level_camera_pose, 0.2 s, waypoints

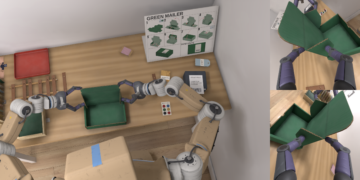R -71 1260 451, -84 54 8, -29 -56 78, 58, tips 0 -38 146, 0 37 146. L -269 1258 423, 78 53 32, -5 57 -82, 58, tips 0 38 146, 0 -37 147. Base. Camera 1438, 0 94 35, 100 0 0
R482815363416554508471444578058t500500500i500500500 L433814356578553532495557418058t500500500i500500500 B500500500

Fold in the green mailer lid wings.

R482815363418556506468444577058 L433814356578555530491556418058t500500501
